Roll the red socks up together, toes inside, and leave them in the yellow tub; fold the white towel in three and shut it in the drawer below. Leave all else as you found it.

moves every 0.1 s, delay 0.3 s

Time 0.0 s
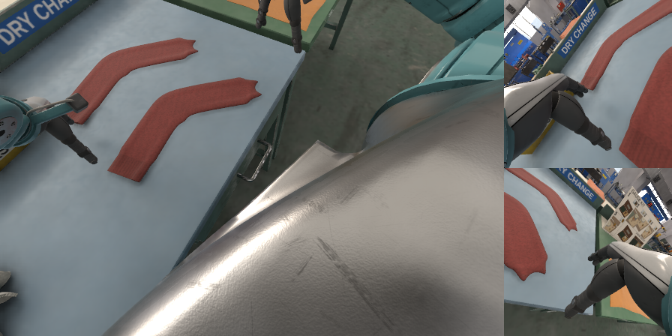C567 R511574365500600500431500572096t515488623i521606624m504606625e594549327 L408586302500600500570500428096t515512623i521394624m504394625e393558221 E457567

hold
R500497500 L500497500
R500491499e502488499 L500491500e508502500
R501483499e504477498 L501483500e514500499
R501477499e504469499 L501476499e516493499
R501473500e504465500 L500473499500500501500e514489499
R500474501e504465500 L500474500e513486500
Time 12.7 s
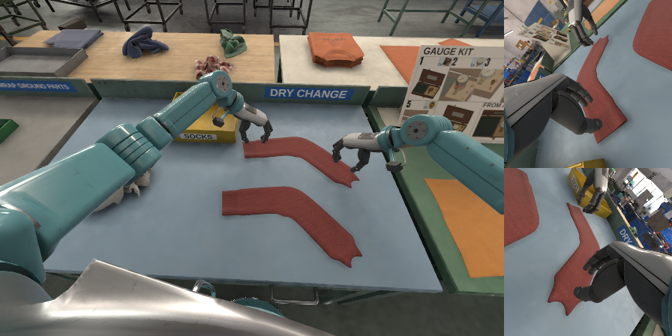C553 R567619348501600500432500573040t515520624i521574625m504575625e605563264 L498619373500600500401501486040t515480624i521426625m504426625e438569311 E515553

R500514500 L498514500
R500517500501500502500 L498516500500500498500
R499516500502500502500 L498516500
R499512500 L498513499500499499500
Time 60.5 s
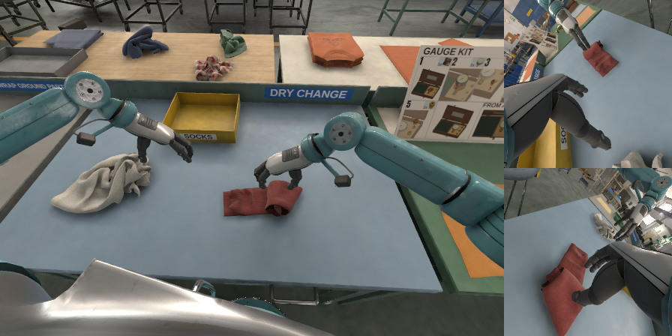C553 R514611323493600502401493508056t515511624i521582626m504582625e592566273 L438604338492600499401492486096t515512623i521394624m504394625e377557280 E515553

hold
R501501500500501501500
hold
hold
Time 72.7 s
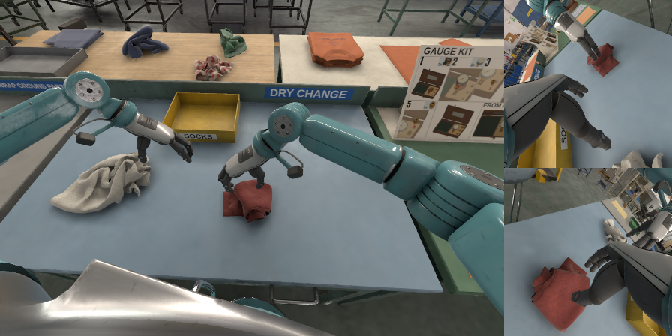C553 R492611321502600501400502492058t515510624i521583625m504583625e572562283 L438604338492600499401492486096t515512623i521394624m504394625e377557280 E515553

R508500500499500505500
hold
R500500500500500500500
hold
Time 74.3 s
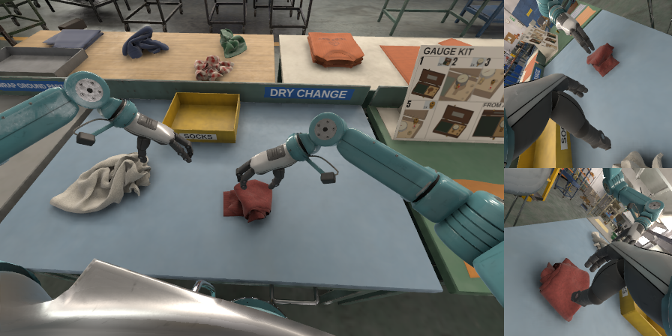C553 R500610322480598499402480493058t515510624i521583625m504583625e583569276 L438604338492600499401492486096t515512623i521394624m504394625e377557280 E515553

R507510500500504504500
R512518499500507506500
R514523499500509507500
R512525499500508506500
R508522499500505504500
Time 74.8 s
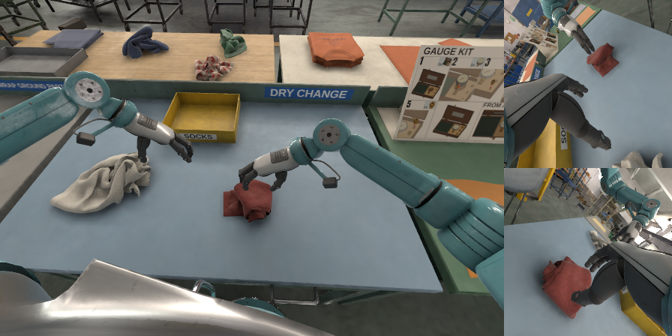C553 R502612322477597499403477495058t515510624i521583625m504583625e584571274 L438604338492600499401492486096t515512623i521394624m504394625e377557280 E515553

R504516500500503502500
R501511501500501501500
hold
hold
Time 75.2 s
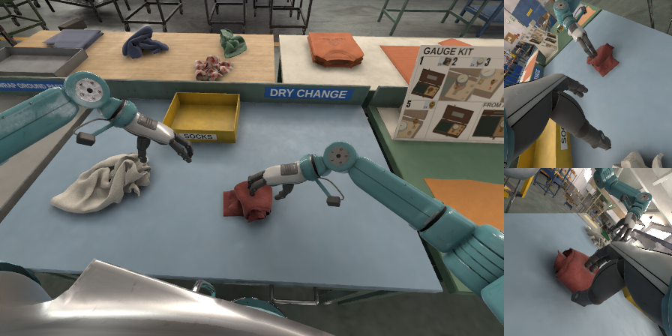C553 R506623322469595502405469506058t515510624i521583625m504583625e588578267 L438604338492600499401492486096t515512623i521394624m504394625e377557280 E515553

R500500499
hold
Rt500501500i500499500m500499500
R499500500t500505500i500495500m500495500
R498500500t500505500
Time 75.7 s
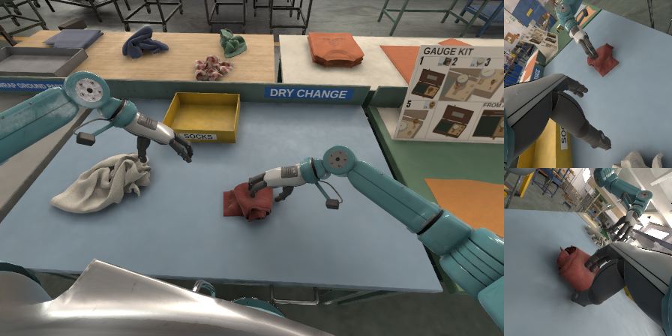C553 R506624322468595502405468506058t515510624i521583625m504583625e587579266 L438604338492600499401492486096t515512623i521394624m504394625e377557280 E515553

R497500501t500505500i500495500m500495500
R497500501t500504500i500495500m500495500
R497500500t500504500i500495500m500495500e500497502
R497501500t500504500i500495500m500495500
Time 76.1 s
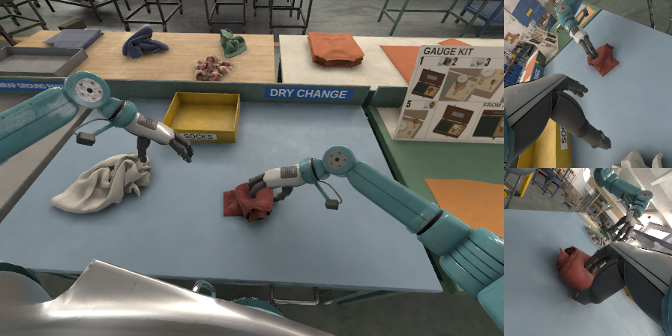C553 R506625322468595502405468506050t515514624i521579625m504579625e587579266 L438604338492600499401492486096t515512623i521394624m504394625e377557280 E515553

R497500501t500504500i500495500m500495500
R497500500t500504500i500494500m500495500
R497500500t500504500i500494500m500495500
R497500500t500505500i500494500m500495500
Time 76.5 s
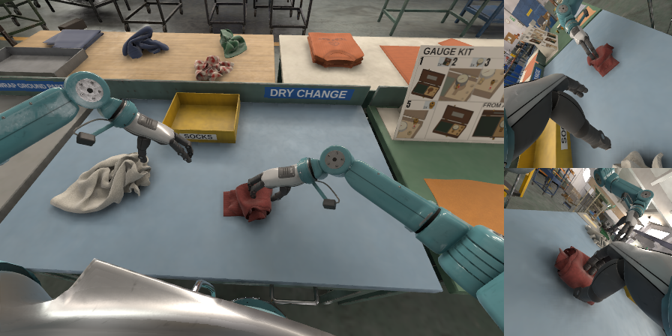C553 R504625322468595502405468506040t515519625i521574626m504573625e586579267 L438604338492600499401492486096t515512623i521394624m504394625e377557280 E515553

R497501501t500505500i500494500m500495500
R498501501t500505500i500494500m500495500
R497500500t500505500i500493500m500494500
R497500500t500506500i500493500m500494500
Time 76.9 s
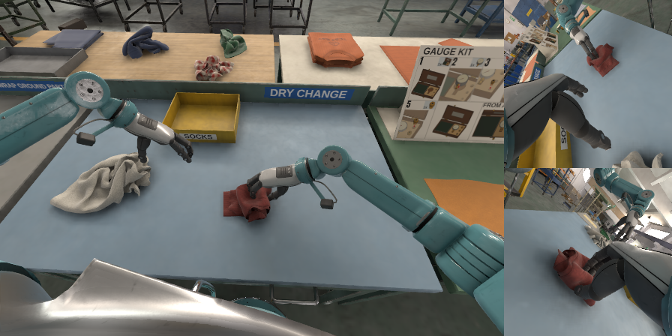C553 R503625322468595502405468506029t515523625i521568626m504567626e586579268 L438604338492600499401492486096t515512623i521394624m504394625e377557280 E515553

R497500500t500506499i500492499m500494499
R497501500t500506499i500492499m500494499
R497501500t500506500i500492499m500494500
R497501500i500492499m500495500
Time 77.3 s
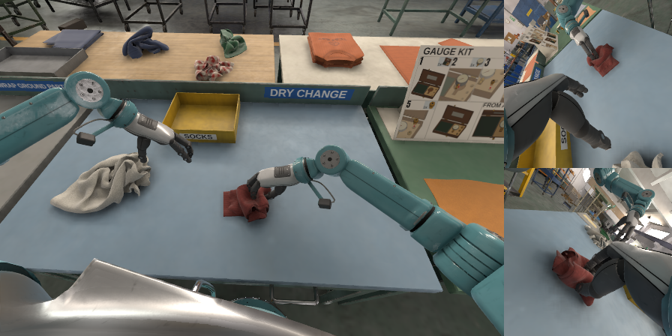C553 R502625322468595502405468506018t515528625i521561626m504560626e585579268 L438604338492600499401492486096t515512623i521394624m504394625e377557280 E515553

R496498500500499498500t500501500i500496499m500494500
R495495499500498496500m500493499
R491489498500496492500m500493499
R487483498499495488500t501507499i500497499m500498499
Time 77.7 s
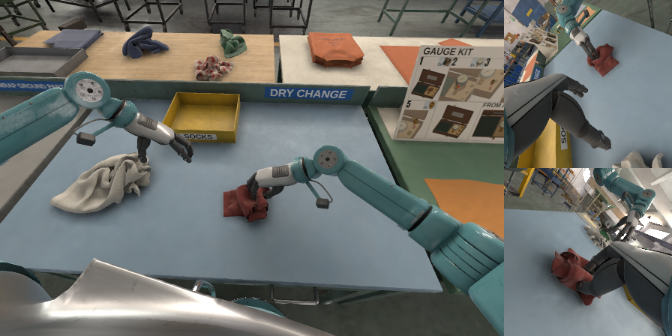C553 R501624322468595502405468506011t515529626i521556627m504555626e584579268 L438604338492600499401492486096t515512623i521394624m504394625e377557280 E515553

R482479498499495485500t501512497i499495498m500498498
R480481499500495484500t501515496i499492497m501497497
R477485500500496483500t501516496i499491497
R475489500500498482500
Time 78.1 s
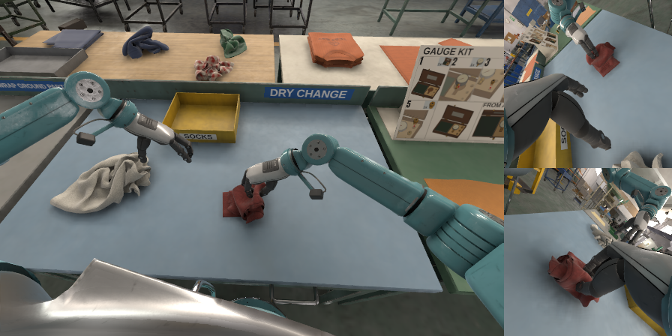C553 R497619322481598500402481501009t515529625i521555626m504551626e581574274 L438604338492600499401492486096t515512623i521394624m504394625e377557280 E515553

R472495500501499482500t501514496
R470501501501498482500m500495498
R471507501501498482500t501514496
R472511500501498483500
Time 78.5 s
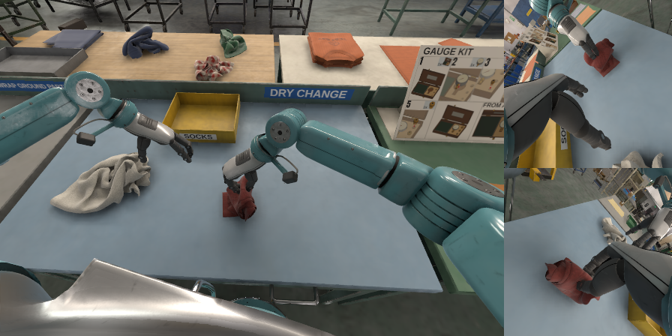C553 R488614321507600500400507496006t515531625i521553625m504552625e569563283 L438604338492600499401492486096t515512623i521394624m504394625e377557280 E515553

R478512500501499487500
R485509500501499491500
R493506500501499495500
hold
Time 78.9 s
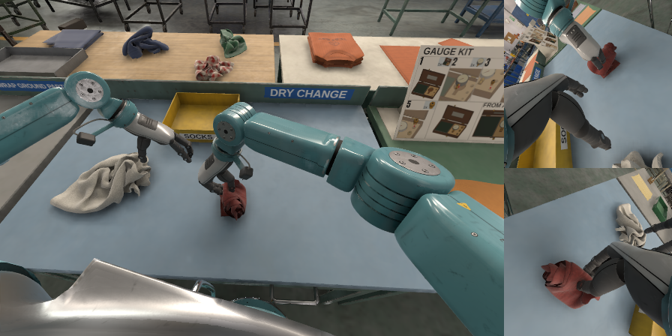C553 R477617321532595502405532493006t515531625i521553625m504552625e546556286 L438604338492600499401492486096t515512623i521394624m504394625e377557280 E515553

hold
hold
hold
R499500500
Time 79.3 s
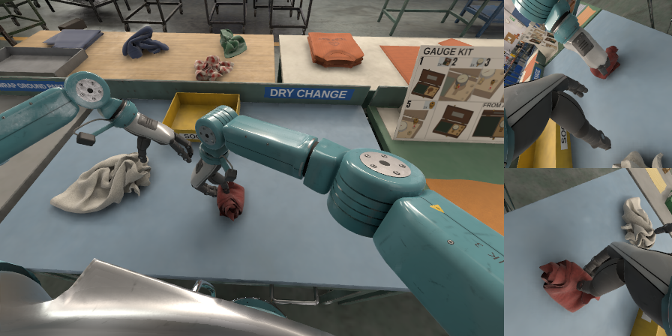C553 R474619321538593504408538493006t515531625i521553625m504552625e536555285 L438604338492600499401492486096t515512623i521394624m504394625e377557280 E515553

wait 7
R499500500t501510497i500498499m500501499
R498499500500500501500t501498499i500511501m500513501
R496498500500500503500t500487499i500518500m500519500
R495496500499500508500t500484500i500520500m500521500
R496493500499500513500t500487500i500515499
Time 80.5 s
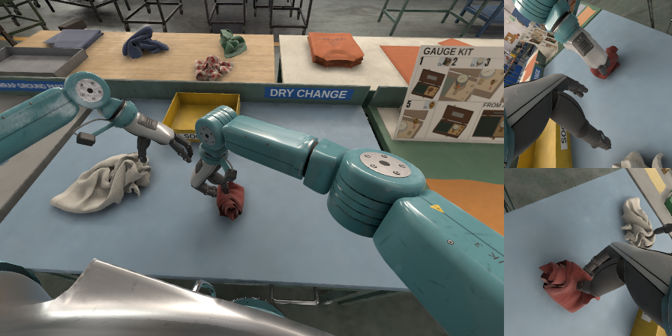C553 R474619321537593504408538493006t515531625i521553625m504552625e536555285 L438604338492600499401492486096t515512623i521394624m504394625e377557280 E515553

R500488500499500516500t500495500
R506482500499500518500i500502500e538506504
R516480499498500519500e548507501
R527480498498501519500e555511496
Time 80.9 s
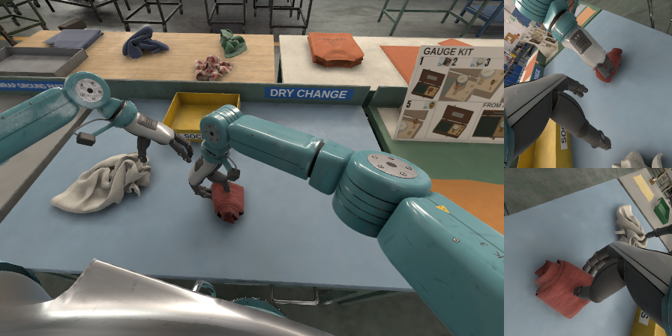C553 R472617321527596503404527493042t515518624i521575626m504575626e540557285 L438604338492600499401492486096t515512623i521394624m504394625e377557280 E515553

R536485495499503517500
R542489492500506513500 L501500500
R543493488500510508500 L505500496500501501500
R542495486499515504500 L511501491
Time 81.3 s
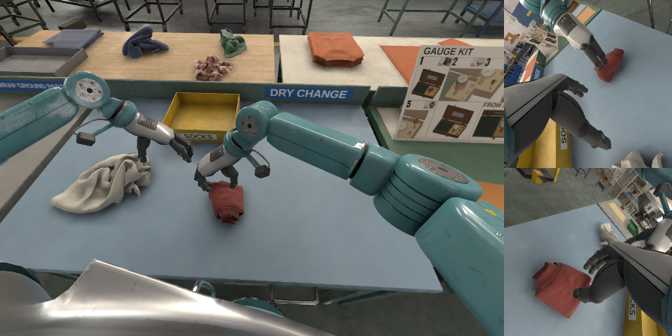C553 R477609321500600500400500493045t515517624i521577626m504577626e560560286 L438604338492600499401492486096t515512623i521394624m504394625e377557280 E515553

R541497484499518502500 L521502484500501501500
R541498483499519501500 L530503479500502502500
R541498483500519500500e543497471 L535503475500502502500
R540497484500518500500 L536503474500502502500
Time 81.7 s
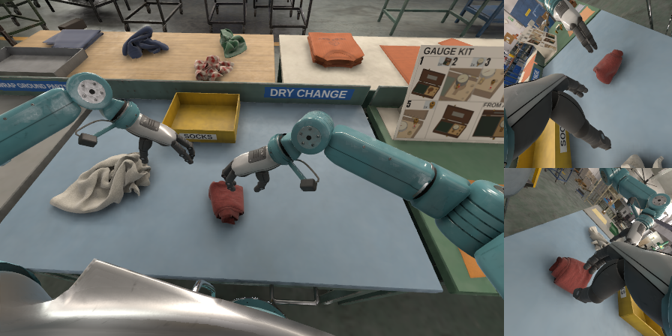C553 R494605317487599502401487507045t515517624i521577626m504577626e584565277 L440604336491600499401491487096t515512623i521394624m504394625e378558280 E515553

R538497484500518500500 L535503474500502502500
R535498485499517500500 L532503476499502501500
R527499489499513499500 L525502482499502501500
R518499493499508499500 L517501488
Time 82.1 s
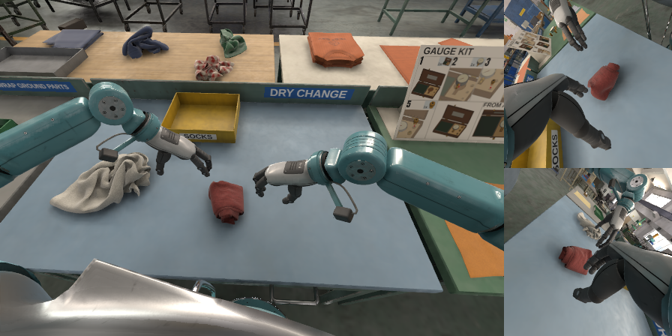C553 R512604310487599506407486534045t515517624i521577626m504577626e603565265 L454605327488599499401488490096t515512623i521394624m504394625e381562283 E515553

R509500497500504500500 L508501494
hold
R500500500
hold
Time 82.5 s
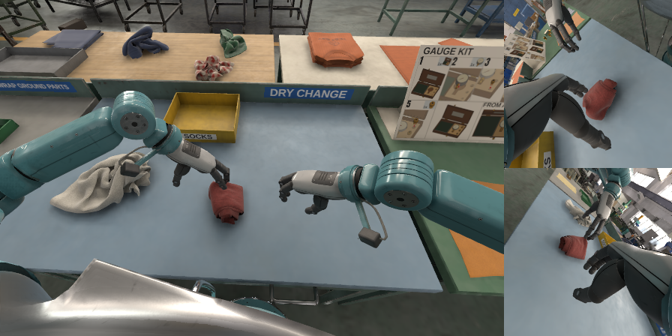C553 R524604305489599507416486552045t515517624i521577626m504577626e613564254 L465606319486599499401486492096t515512623i521394624m504394625e386568286 E515553

hold
hold
hold
hold
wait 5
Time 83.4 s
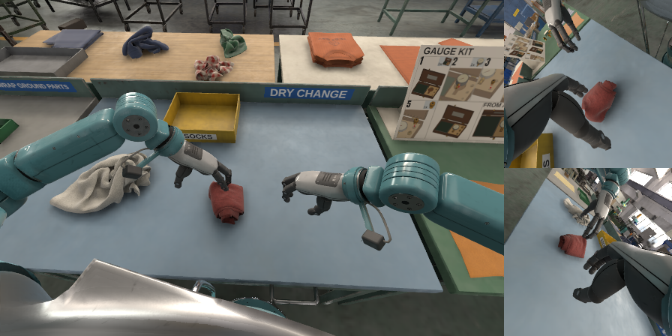C553 R525604305488599508416486553045t515517624i521577626m504577626e613564253 L465606319486599499401486492096t515512623i521394624m504394625e387568286 E515553

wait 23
L507501500500499502500
L515502500500498504500
L525505500500496506500
L531508500499495507500
L528511500499495506500
L520515500500496505500
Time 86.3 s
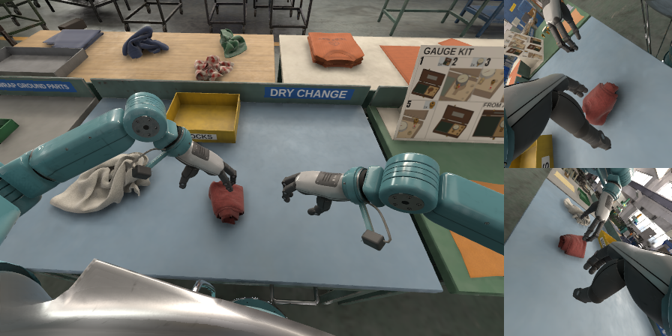C553 R525604305488599508416486553045t515517624i521577626m504577626e613564254 L468607319484599498402484491096t515512623i521394624m504394625e390570288 E515553

L510519499
L503520500
L500521500
L499520500
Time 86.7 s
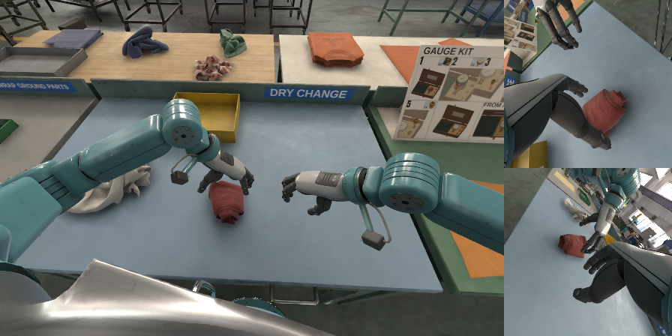C553 R525604305488599508416486553045t515517624i521577626m504577626e613564253 L479612319474597496405474484096t515512623i521394624m504394625e403576295 E515553

L500515500
L500510500
hold
hold
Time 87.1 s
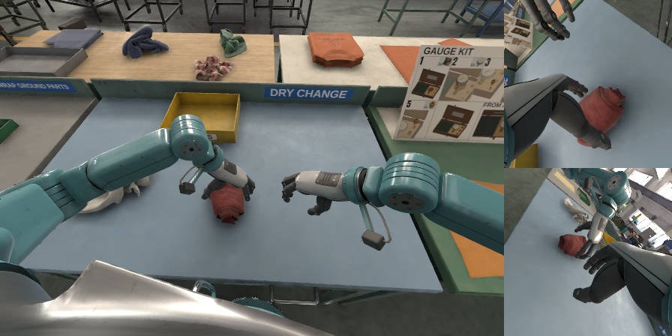C553 R525604305488599508416486553045t515517624i521577626m504577626e613564253 L479621318474597496405474484096t515512623i521394624m504394625e403579292 E515553

L500500500
hold
Lt500494501i500505501m500502500
Lt500489502i500509501m500506500
Lt500489501i500508501
Lt500492501i500506500m500506500
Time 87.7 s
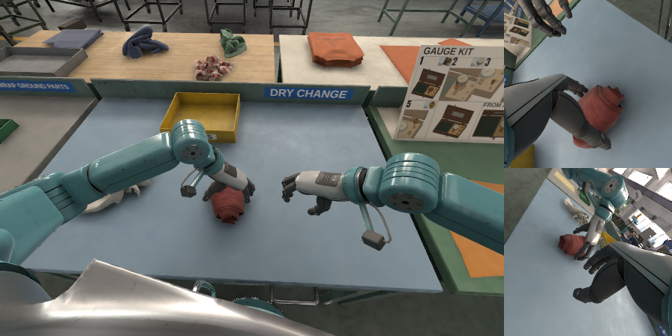C553 R525604305488599508416486553045t515517624i521577626m504577626e613564253 L479623319475597496405474484096t515512623i521394624m504394625e403580292 E515553

Lt500494500i500506500m500506500
Lt500494500i500505500m500506500
Lt500494500i500505500m500506500
Lt500494500i500506500m500505500
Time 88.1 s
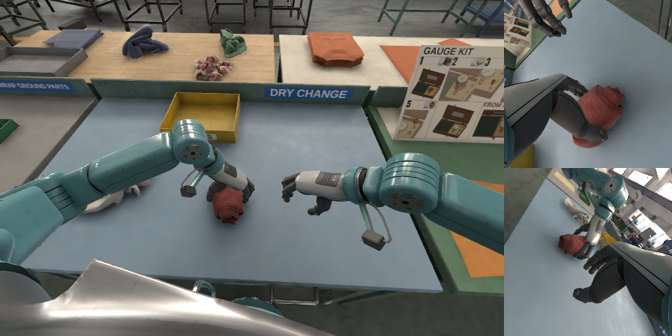C553 R525604305488599508416486553045t515517624i521577626m504577626e613564253 L479623319475597496405474484082t515500624i521405625m504401625e403580292 E515553

Lt500495500m500505500
Lt500495500i500506500m500505500
Lt500496500i500506500m500505500
Lt500496500i500505500m500505500
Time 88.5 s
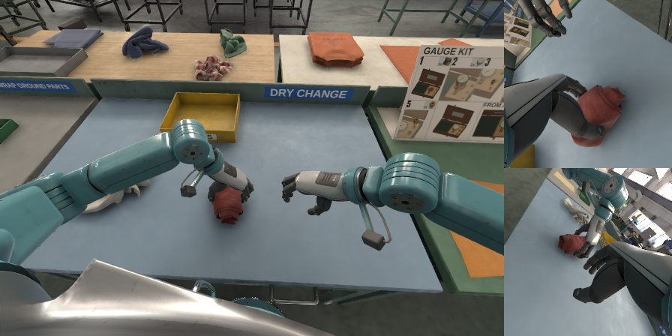C553 R525604305488599508416486553045t515517624i521577626m504577626e613564253 L479623319475597496405474484068t515493624i521412625m504408625e403580292 E515553

Lt500496500i500505500m500505500
Lt500496500i500505500m500505500
Lt500496500i500505500m500505500
Lt500496500i500505500m500505500
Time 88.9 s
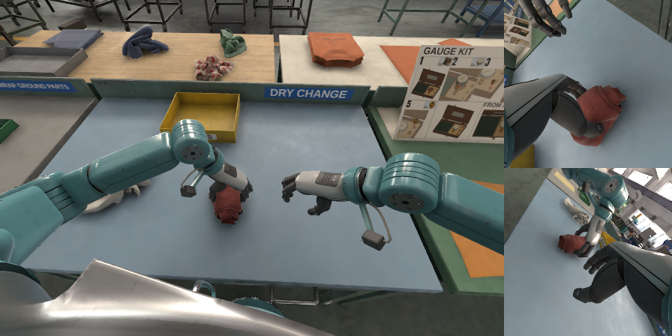C553 R525604305488599508416486553045t515517624i521577626m504577626e613564253 L479623319475597496405474484057t515488624i521418625m504414625e403580292 E515553

Li500505500m500505500
Lt500496500i500505500m500505500
Li500505500m500505500
Lt500496500i500505500m500505500
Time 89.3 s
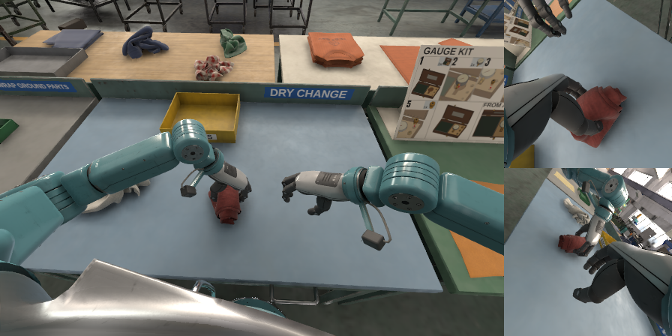C553 R525604305488599508416486553045t515517624i521577626m504577626e613564253 L479623319475597496405474484047t515484624i521424625m504421625e403580292 E515553

Lt500496500i500505500m500505500
Lt500496500i500505500m500505500
Lt500496500i500505500m500505500
Lt500496500i500505500m500505500
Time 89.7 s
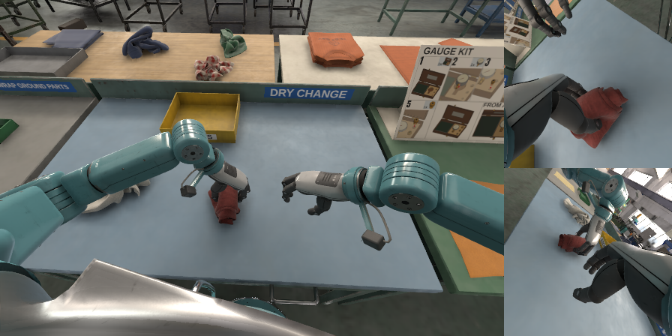C553 R525604305488599508416486553045t515517624i521577626m504577626e613564253 L479623319475597496405474484037t515480624i521430625m504427625e403580292 E515553

Lt500495500i500506500m500505500
Lt500495500i500506500m500505500
Lt500495500i500506500m500505500
Lt500494500i500507500m500505500
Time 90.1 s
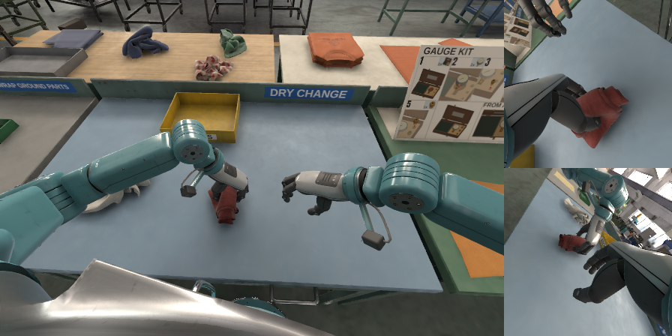C553 R525604305488599508416486553045t515517624i521577626m504577626e613564253 L479623319475597496405474484028t515477625i521435626m504433625e403580292 E515553

Lt500494500i500507500m500505500
Lt500493499i500508499m500506500
Lt500496499i500510498m500506499
Li500506498m500506499
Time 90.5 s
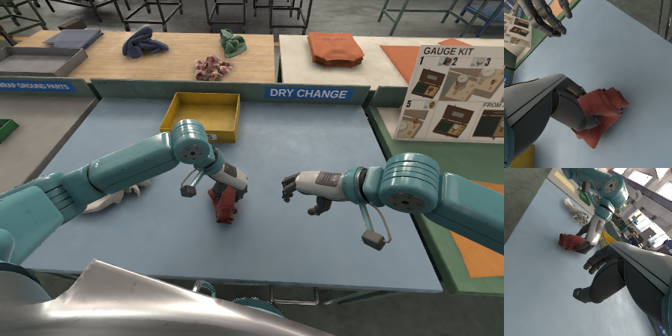C553 R525604305488599508416486553045t515517624i521577626m504577626e613564253 L479623319475597496405474484019t515473625i521440627m504438626e403580292 E515553

Li499504499m500506499
Lm500506500
Lm500506499
Lm500507499
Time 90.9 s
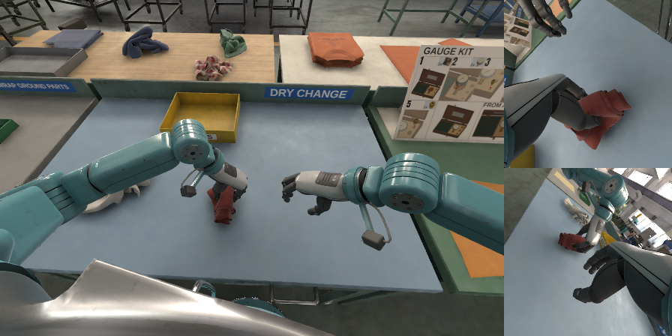C553 R525604305488599508416486553045t515517624i521577626m504577626e613564253 L479623319475597496405474484016t515475625i522445626m504443626e403580292 E515553

Lm500508499
Lt499492499i500505499m500503499
Lt499487497i500508497m500503497
Lt500483496i499511496m500505496
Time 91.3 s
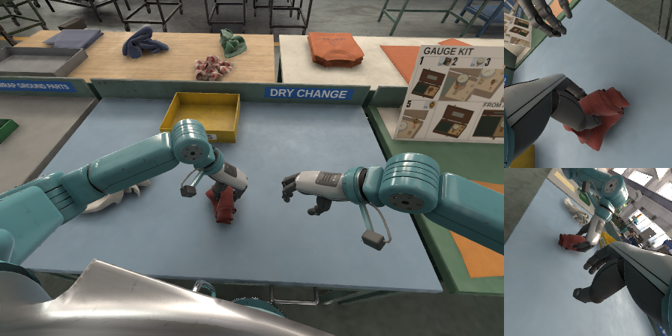C553 R525604305488599508416486553045t515517624i521577626m504577626e613564253 L479623319475597496405474484015t516476626i521444627m504447627e403580292 E515553

Lt500481496i499511496
Lm501506497
L500501500
hold
Li499511496m500507497
